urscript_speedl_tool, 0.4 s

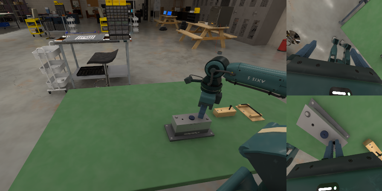R 242 380 420, -1 100 0, 45 0 89, 8. L -428 157 69, 1 100 -1, 73 0 68, 110. Base. Head -31 34. Camera 1355, 0 56 83, 100 0 0

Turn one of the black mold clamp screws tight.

speedl(in_tool([0.000, 0.000, 0.000, -0.01, 0.00, -0.01]), a=5) # right
rq_move(201) # right
speedl(in_tool([0.000, 0.000, 0.000, 0.00, 0.00, 0.00]), a=5) # left
rq_move(0) # left
set_base([0.000, 0.000, 0.000])
set_head([0.00, 0.00])
